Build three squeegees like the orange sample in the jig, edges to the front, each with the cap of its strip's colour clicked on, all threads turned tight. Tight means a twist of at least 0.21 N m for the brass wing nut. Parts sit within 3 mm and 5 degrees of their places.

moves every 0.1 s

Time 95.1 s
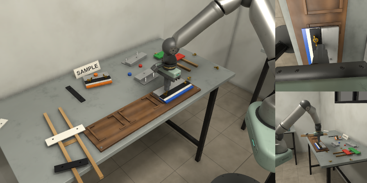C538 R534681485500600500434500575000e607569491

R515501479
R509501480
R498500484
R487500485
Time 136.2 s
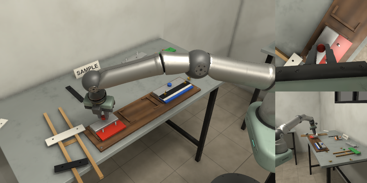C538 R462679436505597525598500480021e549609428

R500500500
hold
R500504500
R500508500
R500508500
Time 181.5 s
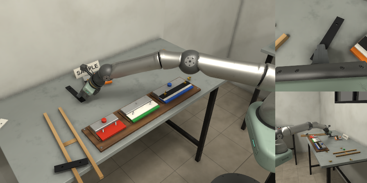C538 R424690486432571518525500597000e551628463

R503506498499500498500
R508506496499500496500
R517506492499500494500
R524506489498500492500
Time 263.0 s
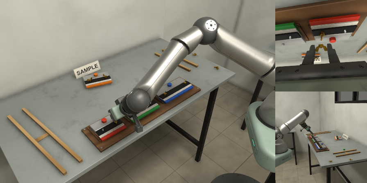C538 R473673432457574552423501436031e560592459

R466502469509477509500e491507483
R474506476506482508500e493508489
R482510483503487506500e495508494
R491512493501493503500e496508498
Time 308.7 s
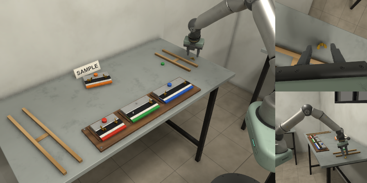C538 R583685581516592536592500461048e619576503

R500491501527500488500e449487467
R500492501521500491500
R500494501515500494500
R500497501508500497500
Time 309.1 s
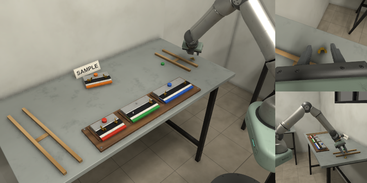C538 R584682581527573563592500461048e601573492

R499500500503500499500
hold
hold
hold
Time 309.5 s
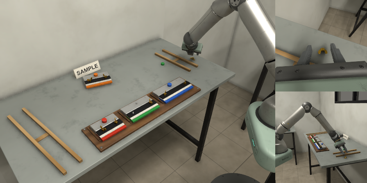C538 R583682581527571565592501461048e600573492

R501505501
R502511501
R502517501
R501520501
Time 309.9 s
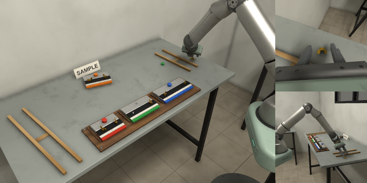C538 R584686582527571565592500461048e598576493

R501517500
R500511500
R500505500
hold
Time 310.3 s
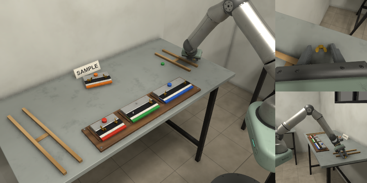C538 R584692582527571565592500461048e596579495

R500500500500500500493
hold
R500500500500500500493
hold
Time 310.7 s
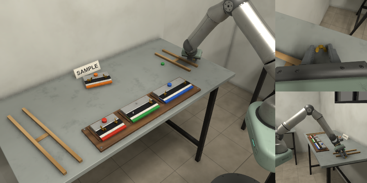C538 R584692582527571565592500461034e596579495

R500500500500500500493
hold
R500500500500500500493
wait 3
R500493500
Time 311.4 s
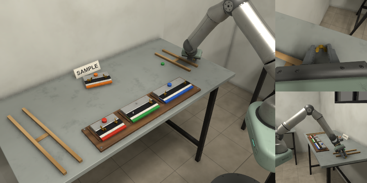C538 R584692582527571565592500461030e596579495

R499485499
R494475493498496500500
R488471485495491501500
R479477471491483503500e524470484
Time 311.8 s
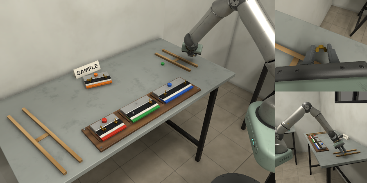C538 R581682579523573564594500467030e601571490

R470489460487476503500e526473486
R464496452485472502500e526480490
R461499448483469500500
R463500447483468498500
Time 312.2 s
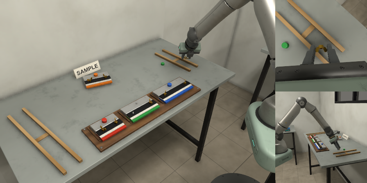C538 R566679558497586550600499508030e612561485

R463500446483469497500
R464499445483469495500e524506518
R465498446484468493500e517513522
R466499446485468491500e505517521
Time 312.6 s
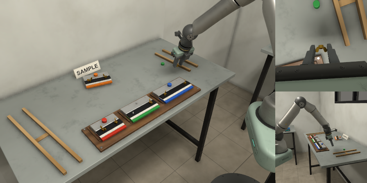C538 R551678535486596523585499553030e621563491

R466499445486469489500e492520519
R468498446488469487500e480521516
R469497448490469486500
R470497449491469485500
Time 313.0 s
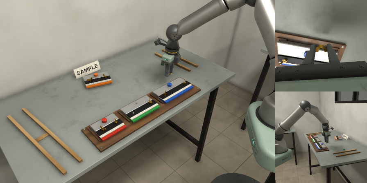C538 R536676511499600501550499587030e613571497

R470497449493469484500
R471497451496469484500e450524491
R471496452498470484500e447525485
R470496453500470483500e444525475
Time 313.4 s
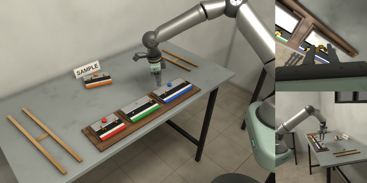C538 R523675489525597499504500600030e592582494

R470496454502469483500e443525466
R470496454504469484500e446525459
R469494455506469485500
R468494456508470485500
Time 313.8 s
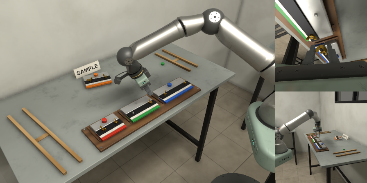C538 R509673469544587521457500590030e568593476

R469495458509471486500
R472497463509473489500e470513435
R475499469509477492500e479507436
R481507477507483495500e485510452
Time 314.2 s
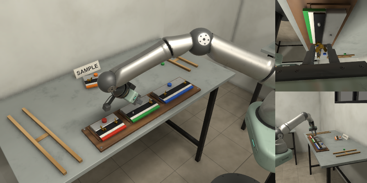C538 R497671452544574550425500566030e553600448

R487517486504489497500e490515472
R494518494502495499500
R498514498
R500507500500500500500
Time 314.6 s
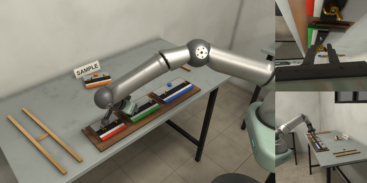C538 R493678448541571557419500558030e550605440

hold
hold
hold
R499504500
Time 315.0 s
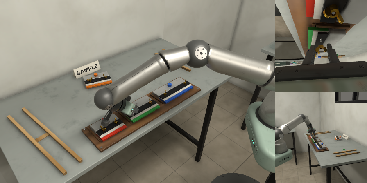C538 R493678448541571557419500558030e550606440

R498507500
R499506500
R500504500
R500504500
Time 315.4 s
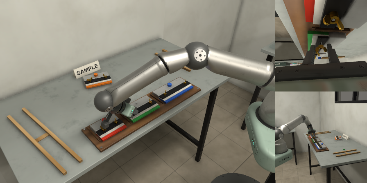C538 R493681448541571557419500558030e550608440

R499504500
R500502500501500500493
hold
R500500500500499500493
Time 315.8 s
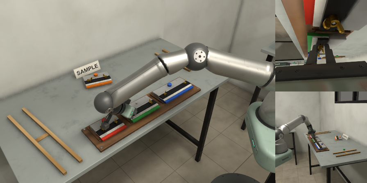C538 R493682448541570558419500559018e549608440

R500500500500500500493
R500500500500500500494
R500500500500499500531
hold
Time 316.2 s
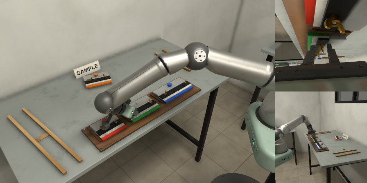C538 R493682448541570558418500558042e549608440

R500499500
hold
R500499500498504501500
R499499499494511504500
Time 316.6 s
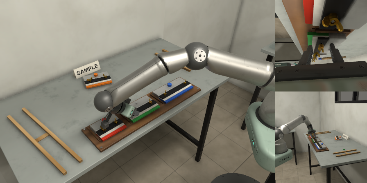C538 R493681448542572555421500561044e550608440

R498499498490520509500
R496499498487529515500
R494499498486535520500
R494498500487538523500
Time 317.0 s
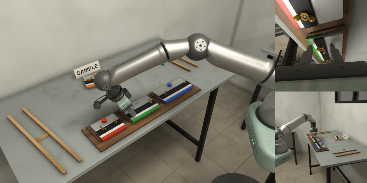C538 R491681447539590520457499590044e552604450

R494498501490538524500e525468543
R493498503494538525500
R494499504497535524500
R496499504500528519500
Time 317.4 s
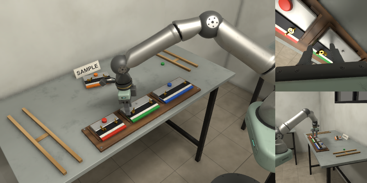C538 R488681449508600500511499599044e564589465

R498499505501519512460
R501500509500508506460
R504500513500502502460
R505500513500500500486
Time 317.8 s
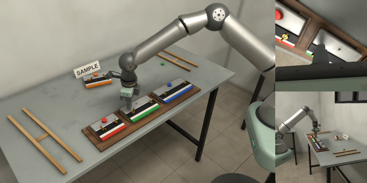C538 R489680453500600500523500597000e569583467

R505500510
hold
hold
hold
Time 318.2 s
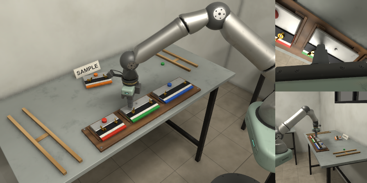C538 R490680455500600500522500597000e570582469

hold
R515500496500492500500
R527501492500484500500e517485508
R522500491500482500500e513490507
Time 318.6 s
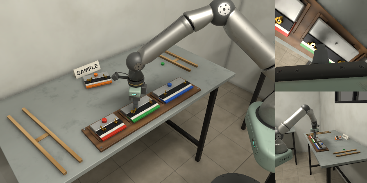C538 R497681453500600500507500600000e574579470

R510500490500482500500e505497503
R503500482500482500500e499500499
R501500477500482500500
R498501480500482499500
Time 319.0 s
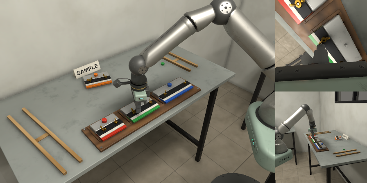C538 R498680445500600500480500598000e575578470

R493501489500482499500
R485500493500482500500
R479500493500482500500
R481500497499482500500
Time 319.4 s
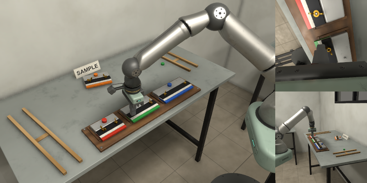C538 R492681442500600500453500588000e570583469

R487501504500482500500
R488500513500482501500
R487500518500482501500
R493500518500482500500e500511512
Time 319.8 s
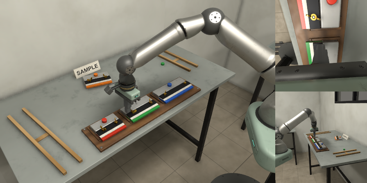C538 R487681448500600500431500572000e568588471

R501500513500482500500e503507513
R509500515500482500500
R514500517500483500500
R515501513501485500500
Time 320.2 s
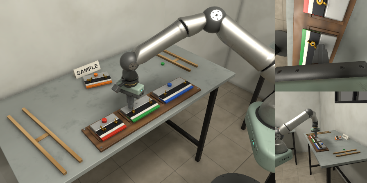C538 R490681453500600500415500553000e571589478

R514500502500488500500
R518500493500493500500
R521500487
R516500485
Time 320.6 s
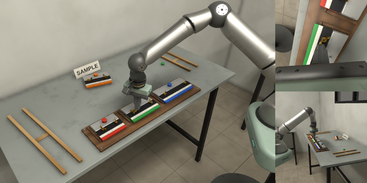C538 R498681451500600500410500543000e575585480

R504500484
R494501481
R487500478e486509489
R485500483
